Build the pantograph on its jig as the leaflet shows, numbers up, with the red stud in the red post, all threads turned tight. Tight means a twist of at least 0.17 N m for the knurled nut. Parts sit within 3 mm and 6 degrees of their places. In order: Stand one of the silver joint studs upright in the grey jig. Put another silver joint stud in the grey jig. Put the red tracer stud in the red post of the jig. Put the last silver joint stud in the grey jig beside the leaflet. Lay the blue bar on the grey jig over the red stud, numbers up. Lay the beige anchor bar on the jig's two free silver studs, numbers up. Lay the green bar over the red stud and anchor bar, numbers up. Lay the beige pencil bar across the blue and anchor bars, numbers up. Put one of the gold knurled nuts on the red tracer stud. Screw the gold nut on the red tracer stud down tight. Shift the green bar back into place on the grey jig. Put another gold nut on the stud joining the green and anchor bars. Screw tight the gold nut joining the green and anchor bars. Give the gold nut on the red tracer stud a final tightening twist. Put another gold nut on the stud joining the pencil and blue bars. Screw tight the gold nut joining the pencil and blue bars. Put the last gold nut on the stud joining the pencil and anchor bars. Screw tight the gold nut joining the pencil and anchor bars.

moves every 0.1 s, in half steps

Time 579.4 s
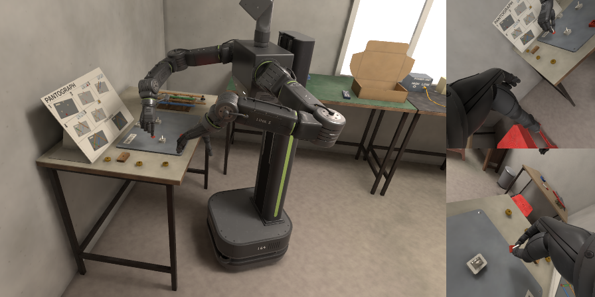C532 R432656527498600500513500401000t512530604i514546605m505537559r491535552l482534548e449600619 L485627451500600500597500476081t513510603i518411604m503410605r489410602l476412586e581595441

R622500598501418497500e514512576
R621500596503418496500e517512568
R617500593503422496500e515506558
R608502585503428496500
R581516565502444495500
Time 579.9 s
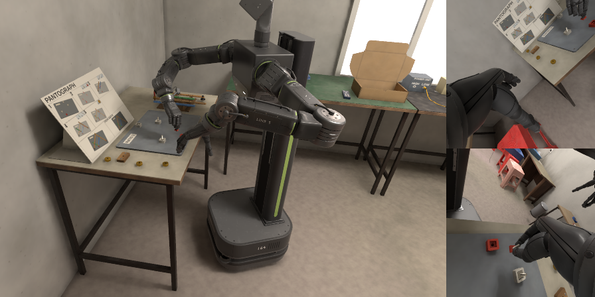C532 R457656547498600500567501425000t512530604i514546605m505537559r491535552l482534548e452602634 L485627451500600500597500476081t513510603i518411604m503410605r489410602l476412586e581595441

R553528542501464497500
R526532522501482497500
R513530511
R505522504
R504514503
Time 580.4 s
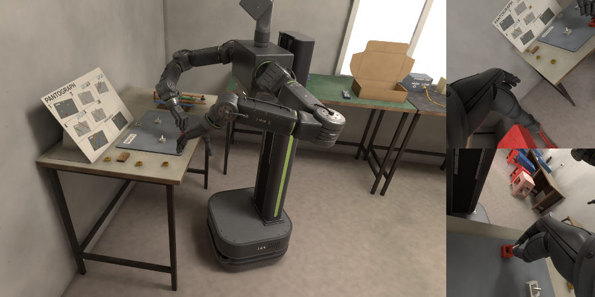C532 R462662551500600500575500433000t512530604i514546605m505537559r491535552l482534548e454605636 L485627451500600500597500476081t513510603i518411604m503410605r489410602l476412586e581595441

R501508502
R501504502
R501502502
hold
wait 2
R502506504500512500500
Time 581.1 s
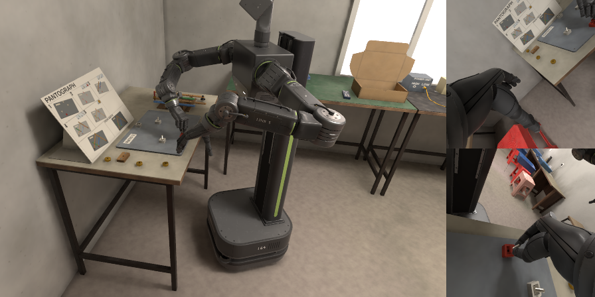C532 R462663551500600500575500433000t512530604i514546605m505537559r491535552l482534548e454606636 L485627451500600500597500476081t513510603i518411604m503410605r489410602l476412586e581595441

R500512504500524500500
R502512504500524500500
R501510502t501502500
R500508500
R500508500
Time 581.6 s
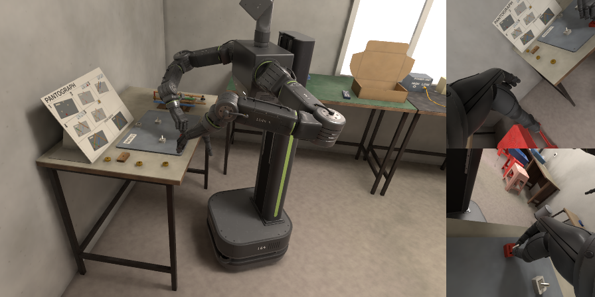C532 R462665551500600500566500425000t513530604i514546605m505537559r491535552l482534548e455606638 L485627451500600500597500476081t513510603i518411604m503410605r489410602l476412586e581595441

R501508502
R501508502
R502506504
hold
R502504504
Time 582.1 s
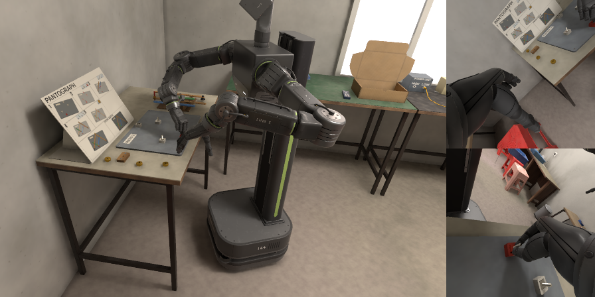C532 R462666550500600500566500425000t513531604i514546605m505537559r491535552l482534548e455607638 L485627451500600500597500476081t513510603i518411604m503410605r489410602l476412586e581595441

hold
hold
R501500502
R501498502500498500500
R501498502500494500500
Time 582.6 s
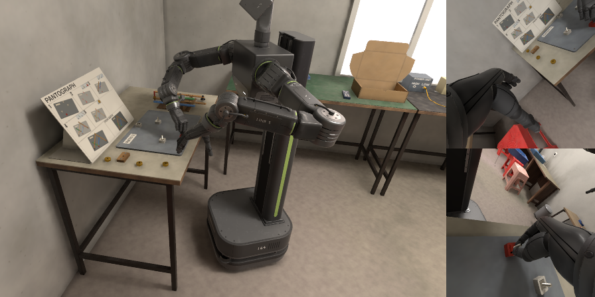C532 R462666550500600500566500425000t513531604i514546605m505537559r491535552l482534548e455607638 L485628451500600500597500476081t513510603i518411604m503410605r489410602l476412586e581595441

R501498502500490500500
R501498502500488500500
R500498500500488500500
hold
R501498502500494500500
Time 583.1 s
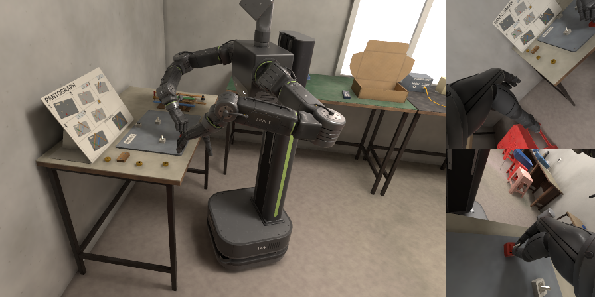C532 R462666550500600500571500430000t513531604i514546605m505537559r491535552l482534548e455607636 L485627451500600500597500476081t513510603i518411604m503410605r489410602l476412586e581595441

hold
hold
R501500502
hold
hold
hold
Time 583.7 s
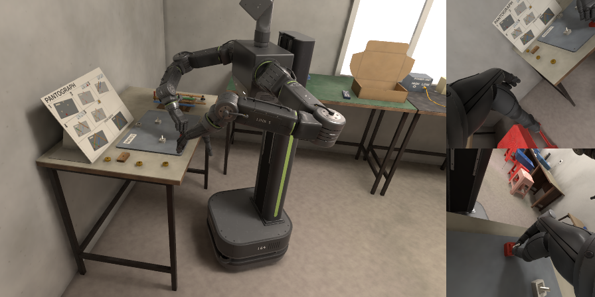C532 R462666550500600501572500431000t513531604i514546605m505537559r491535552l482534548e454607636 L485627451500600500597500476081t513510603i518411604m503410605r489410602l476412586e581595441

hold
R499500503
hold
hold
hold
R500500500
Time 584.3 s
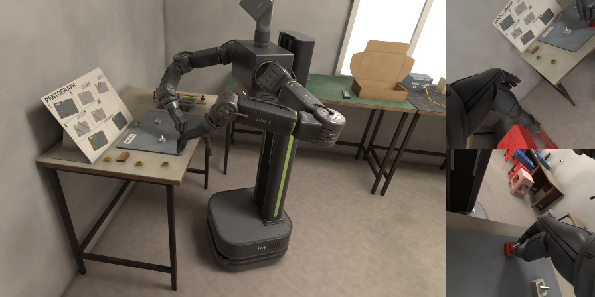C532 R462666550500600501572500431000t513531604i514546605m505537559r491535552l482534548e454607636 L485627451500600500597500476081t513510603i518411604m503410605r489410602l476412586e581595441

R500502500
Rt499502499
R501504502
R503504501i500499500
R503506501
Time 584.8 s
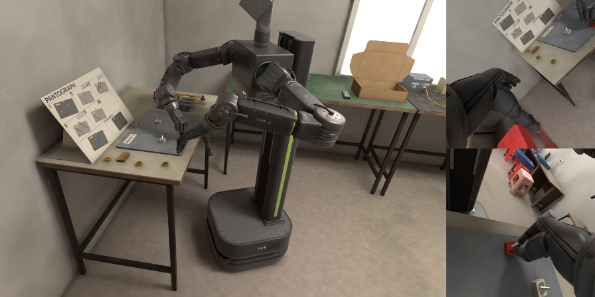C532 R461667550500600501572500431000t512533603i514545605m505537559r491535552l482534548e454608635 L485627451500600500597500476081t513510603i518411604m503410605r489410602l476412586e581595441

R501506502i500499500
R502506504
R502506504
Rt501500500
hold
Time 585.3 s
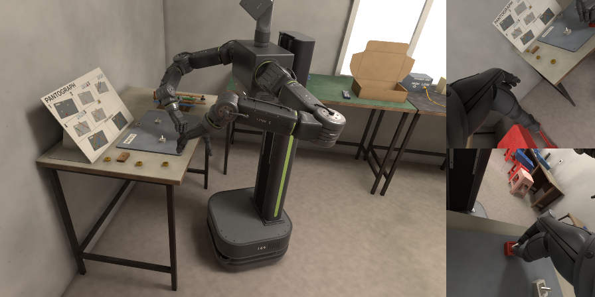C532 R462667550500600500572500431000t512532603i514544605m505537559r491535552l482534548e455608635 L485627450500600500597500476081t513510603i518411604m503410605r489410602l476412586e581595441

hold
R500504504
R500502504t500501500
R501500506t500499500i500501500
R504500507t500498500i500502500
Rt500497500i500503500
Rt500496500i500503500
Rt500495500i499509500m500500501r500500501l500500501
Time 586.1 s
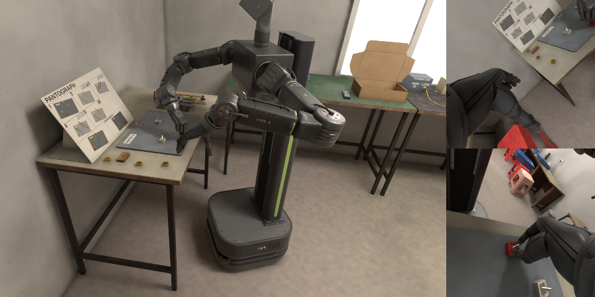C532 R462667550500600501572500431000t512529603i514546605m505537559r491535552l482534548e455608636 L485627451500600500597500476081t513510603i518411604m503410605r489410602l476412586e581595441

Rt501496501i499510501m500500502r500500502
Rt501497501i498511501m500500503l501499502
Rt501498501i499509501m500500502
Rt500498500i498507500r500500501
R501500502i499500500m500500501
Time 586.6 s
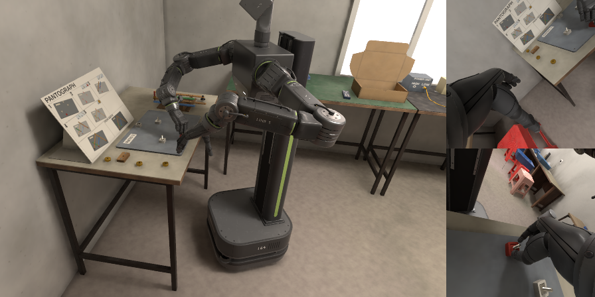C532 R462667550500600501572500431010t512525604i512559605m505537562r492534555l482533550e455608636 L485627451500600500597500476081t513510603i518411604m503410605r489410602l476412586e581595441

R501488502498502501500t500498500i500497500r500499501e496488502
R501468502498506501500i501496500
R496444509498522501500
R487428518500544500500i500498500
R462432543500560500500
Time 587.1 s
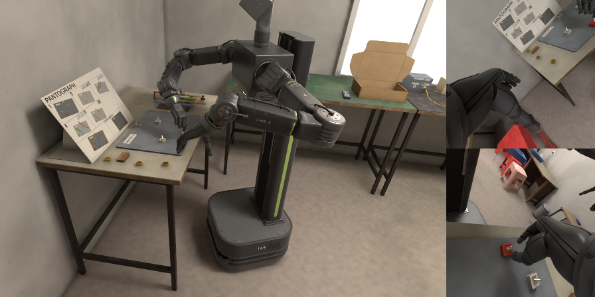C532 R460658552499600500561501421010t512524604i513555605m505537562r492534555l482533550e455604639 L485628450500600500597500476081t513510603i518411604m503410605r489410602l476412586e581595441

R435454577499566498500
R412478602499566498500e551472602
R398492617499566498500e558476598
R393498622500564500500e560478588
R392500623500564500500e557480576
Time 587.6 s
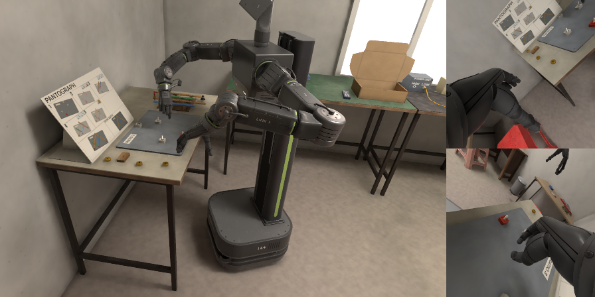C532 R444654570500600500523500403010t512524604i513555605m505537562r492534555l482533550e464598659 L485627451500600500597500476081t513510603i518411604m503410605r489410602l476412586e581595441

R392500623501564502500e553480564
R392498623501564502500e547482552
R392498623501566502500e537484539
R392498623501566502500
R391500621501566502500
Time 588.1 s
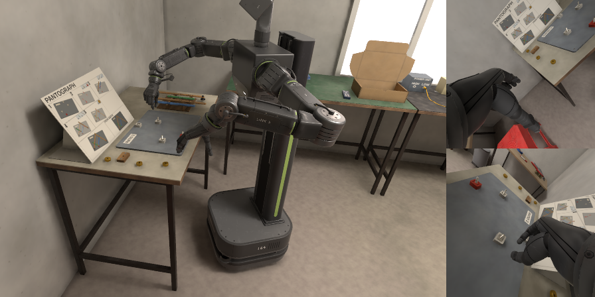C532 R419654597500600500473500404010t512524604i513555605m505537562r492534555l482533550e474594670 L485627451500600500597500476081t513510603i518411604m503410605r489410602l476412586e581595441

R391500621501564502500
R386500612501568502500
R377500597501572502500
R366498571501578502500
R357498542501584502500e438502440
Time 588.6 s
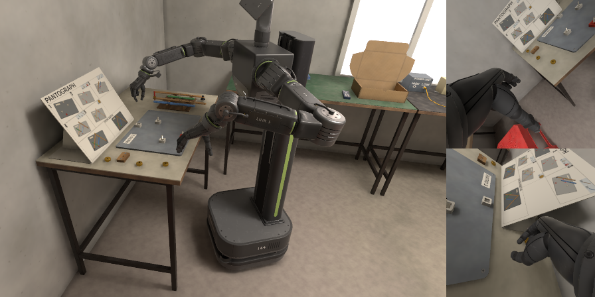C532 R393655617501600499430500429010t512524604i513555605m505537562r492534555l482533550e473594670 L485627451500600500597500476081t513510603i518411604m503410605r489410602l476412586e581595441

R360498519501582502500e430498426
R376496506502574504500
R402494501502560504500
R431494499502542504500
R455496497504528503500
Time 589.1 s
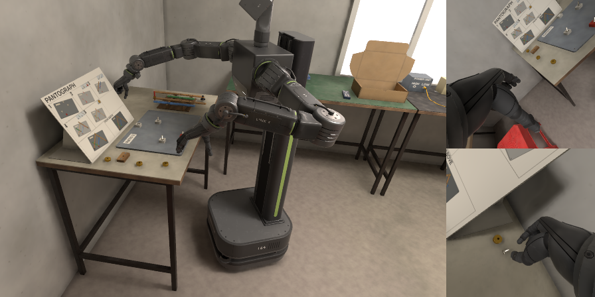C532 R372654619501600499406500466010t512523604i513555605m505537562r492534555l482533550e461594656 L485627451500600500597500476081t513510603i518411604m503410605r489410602l476412586e581595441

R474498498504516503500
R485500497501510502500
R490500499501506502500
hold
hold
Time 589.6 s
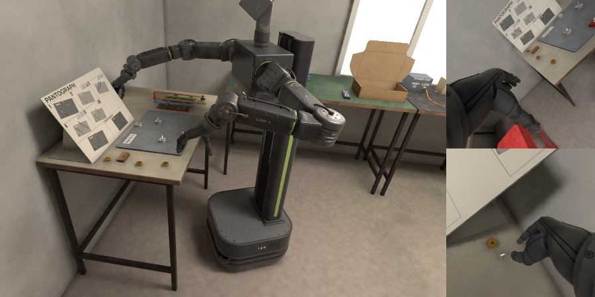C532 R368654618500600500404500472010t512523604i513555605m505537562r492534555l482533550e459594652 L485627451500600500597500476081t513510603i518411604m503410605r489410602l476412586e581595441

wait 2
R503498501
R503502501
R502520504
R502542504
R500560504
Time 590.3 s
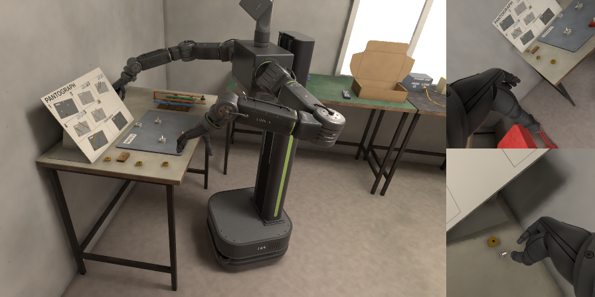C532 R368659619500600500404500472010t512523604i513555605m505537562r492534555l482533550e459596651 L485627451500600500597500476081t513510603i518411604m503410605r489410602l476412586e581595441

R500568504
R502562504
R502548504
R503532501
R503522501
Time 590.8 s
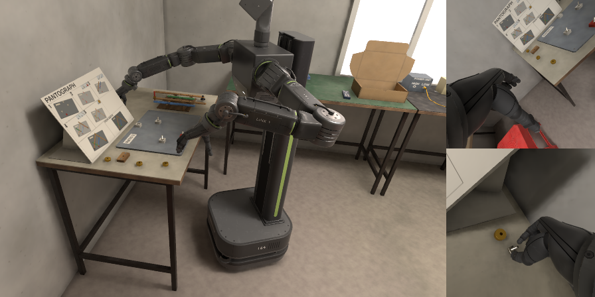C532 R368669619500600500404500472010t512523604i513555605m505537562r492534555l482533550e458602648 L485627451500600500597500476081t513510603i518411604m503410605r489410602l476412586e581595441

hold
R502506499
R502502499
hold
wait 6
R504496500t500504500i500495500
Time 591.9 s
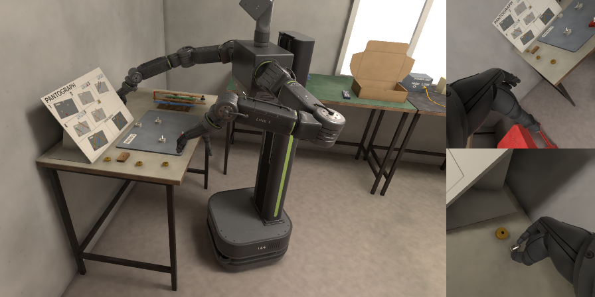C532 R368671619500600500404500472010t512523604i513555605m505537562r492534555l482533550e458603647 L485627451500600500597500476081t513510603i518411604m503410605r489410602l476412586e581595441

hold
Rt500504500i500495500
Rt500504500i500496500
Rt500504500i500497500
Rt500504500
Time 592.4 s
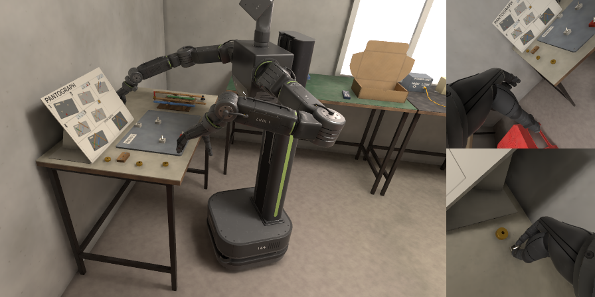C532 R368670619500600500404500472001t512529604i513548606m505537562r492534555l482533550e458602648 L485627451500600500597500476081t513510603i518411604m503410605r489410602l476412586e581595441

Ri501496499m500500499r500500499
Rt500501500i500499500m500499500r500501500
Rt500502499i500496499
Ri500497499m500500499r500500499l500500499
Rt501503499m500500498r500500498
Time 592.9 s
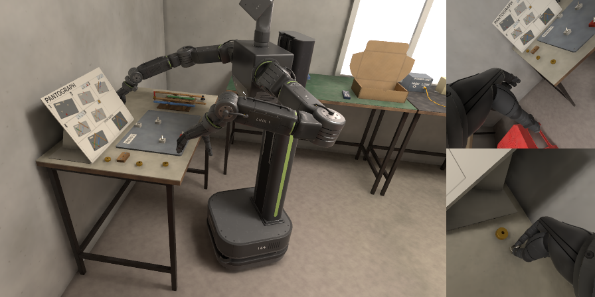C532 R368670619500600500404500472000t512531604i514546605m505536562r492534555l482533550e458602648 L485627451500600500597500476081t513510603i518411604m503410605r489410602l476412586e581595441

Rl500500498
R503492501m500500498r500500498
R503478501500498500500
R503456501500490500500t500503499
R504432500500480500500
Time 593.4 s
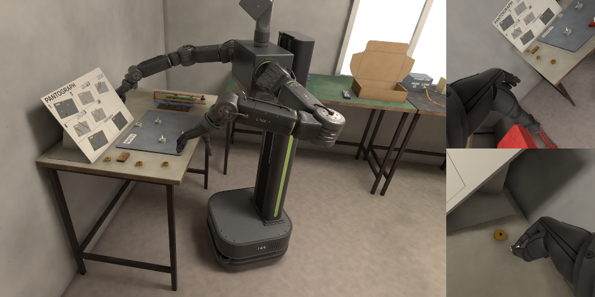C532 R369666619500600500405500470000t513531604i514546605m505537559r492534553l482533548e458601649 L485627451500600500597500476081t513510603i518411604m503410605r489410602l476412586e581595441

R527424495500478500500e514462538
R566436487e534456566
R603456480500498500500
R630476475499508498500
R637490464497514499500
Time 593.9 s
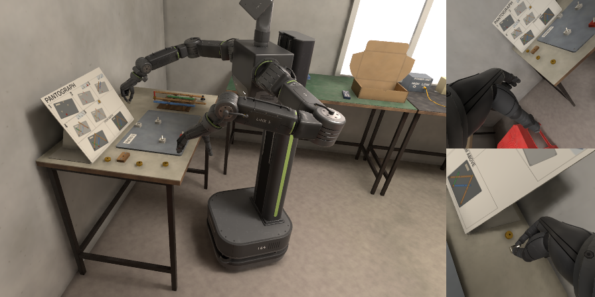C532 R384656616499600501406500465000t513531604i514547605m506537559r492534553l482533548e466594662 L485627451500600500597500476081t513510603i518411604m503410605r489410602l476412586e581595441

R633496448497512499500
R608500423
R573500392499498498500
R543500370499490498500e456510453
R524500357499486498500e440508432
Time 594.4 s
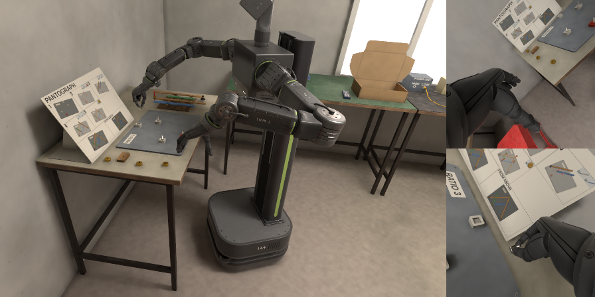C532 R402656597500600500406500466000t513531604i514547605m505537559r492534553l482533548e469594665 L485627451500600500597500476081t513510603i518411604m503410605r489410602l476412586e581595441

R517500361499484498500
R514502372499484498500
R512512398500488500500
R509528433
R505534468498496501500
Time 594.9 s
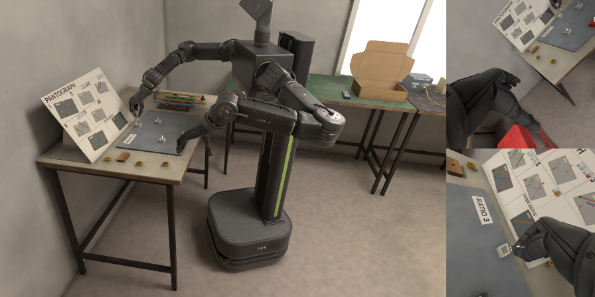C532 R404659575500600501409500458000t513531604i514547605m505537559r492534553l482533548e459597651 L485627451500600500597500476081t513510603i518411604m503410605r489410602l476412586e581595441

R503532489
R503524496
R501516502
R501510502
R501506502
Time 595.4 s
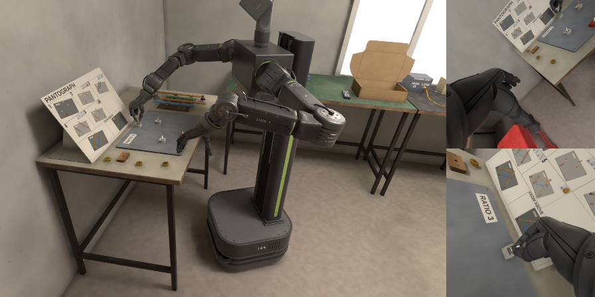C532 R404663574500600500410500457000t513531604i514547605m505537559r492534553l482533548e458599650 L485627451500600500597500476081t513510603i518411604m503410605r489410602l476412586e581595441

Rt499502500i500497499l500501500
hold
hold
hold
R504502503500490500500
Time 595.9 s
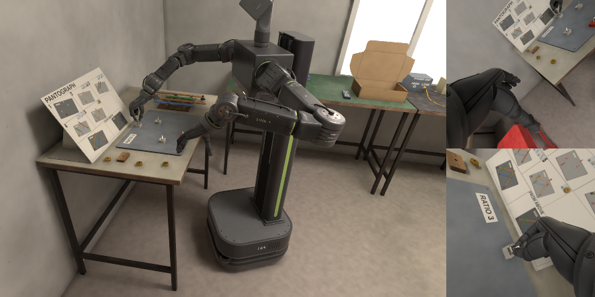C532 R404664574500600500410500457000t512531604i514546605m506537559r492534553l482534548e458600650 L485627451500600500597500476081t513510603i518411604m503410605r489410602l476412586e581595441

R504504503500482500500t500502499
R502506504500482500500
R500506504t500501500i500498500
R500506504t500502499
R501506502t501503499i501497499
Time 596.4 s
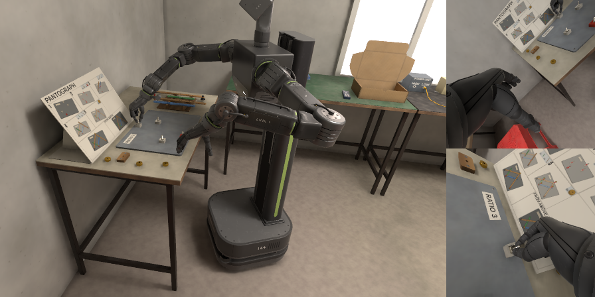C532 R404665575500600500414500449000t512531604i513547606m505537559r492534553l482534548e459600650 L485627451500600500597500476081t513510603i518411604m503410605r489410602l476412586e581595441

R501508502
R503508501t500502500
R503508501i500497499r500500501
Rt501502500i500496499
hold
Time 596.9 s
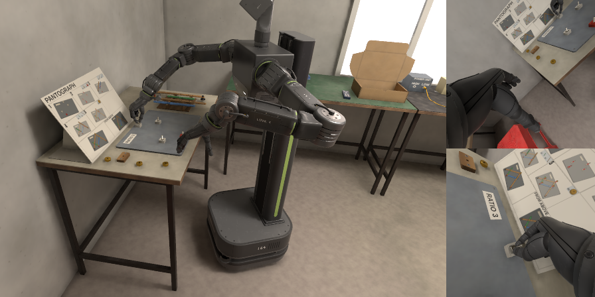C532 R404666574500600500414500449000t512532604i513547606m505537559r492534553l482534548e459600650 L485627451500600500597500476081t513510603i518411604m503410605r489410602l476412586e581595441

Rr500500499
Rt502501500i501497499
Rr500501500
R501502502t501500500i500497499m500500501r500500501
R501498502l500499501
R501496502
R499494503i500498499m500500501
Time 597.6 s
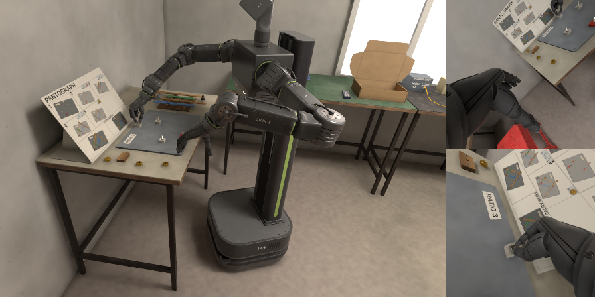C532 R404666574500600500414500449000t512531604i513547606m505536560r492534554l482533548e459600650 L485628451500600500597500476081t513510603i518411604m503410605r489410602l476412586e581595441

Ri500498500r500500501
R498494501
Rt501503499i501497499
Rt501502500
Ri500498499
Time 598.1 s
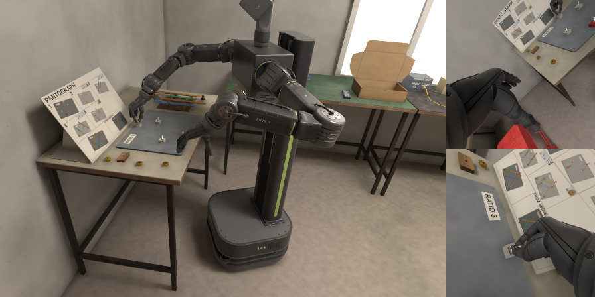C532 R404665574500600500414500449000t513531604i514546605m505536561r492534554l482533549e459600650 L485627451500600500597500476081t513510603i518411604m503410605r489410602l476412586e581595441

hold
hold
hold
R501500502
R502502504
R502504504
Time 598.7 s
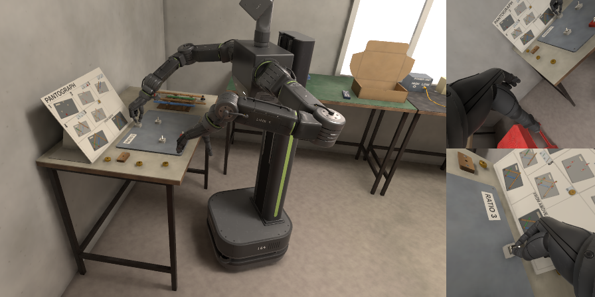C532 R403665574500600500414500449000t513531605i514546606m505536561r492534554l482533549e459600650 L485627451500600500597500476081t513510603i518411604m503410605r489410602l476412586e581595441

R501506502i500499500
R501508502
R501508502
Rt499501499
Ri500498499
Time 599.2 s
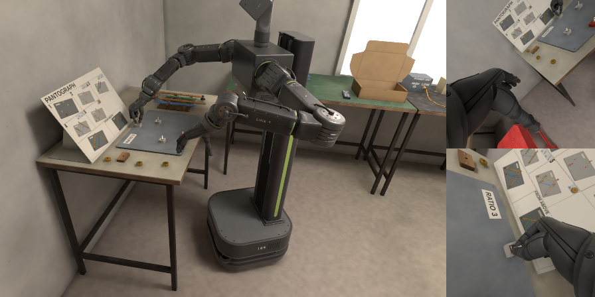C532 R403667575500600500414500449000t513531605i513547606m505536561r492534554l482533549e459600650 L485627451500600500597500476081t513510603i518411604m503410605r489410602l476412586e581595441

R503500501
Rt500501500
hold
Rt501504499i501497499
Rm500500499r500500499
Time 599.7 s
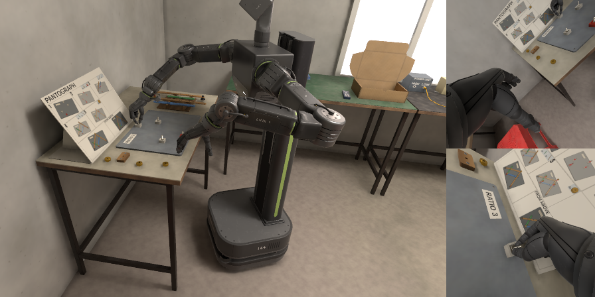C532 R404667575500600500414500449000t513531604i514546605m505536561r492534554l482533549e459601650 L485627451500600500597500476081t513510603i518411604m503410605r489410602l476412586e581595441

R501496502t500503499i500498500e496490497
R501494502e496490497
hold
Rt500501500
Rt501501500m500500501
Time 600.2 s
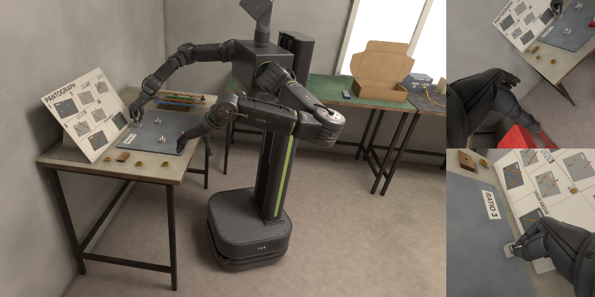C532 R404666575500600500414500449000t512531605i513546606m506536560r492534554l482533549e458599650 L485627451500600500597500476081t513510603i518411604m503410605r489410602l476412586e581595441

R501498502
Ri500499499
Rr500500501
hold
R503498501
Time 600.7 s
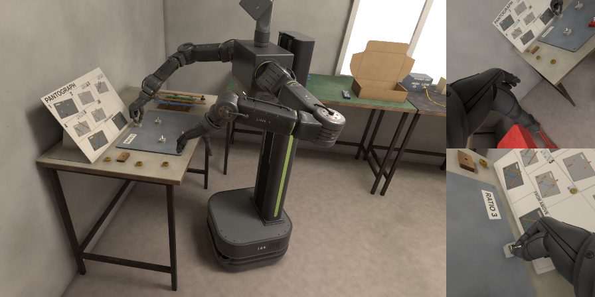C532 R403666575500600500414500449000t513531605i514547605m506536561r492534554l482533549e458599650 L485627451500600500597500476081t513510603i518411604m503410605r489410602l476412586e581595441

R503498501503502501500
R502498499505504502500
R502498499508506502500
R502498499510506501500
R502500499t500501500
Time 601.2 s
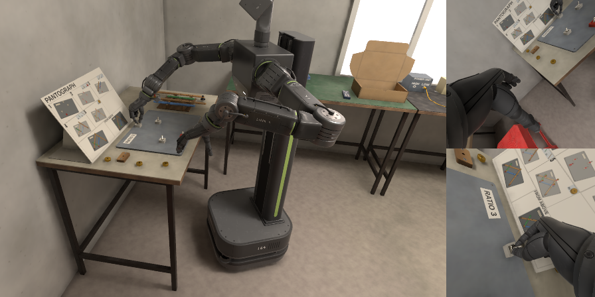C532 R404666574499600505412502452000t513531605i514547605m506536561r492534554l482533549e458599649 L485627451500600500597500476081t513510603i518411604m503410605r489410602l476412586e581595441

R503504501505502502500
R503506501503502501500
hold
R501502502
hold
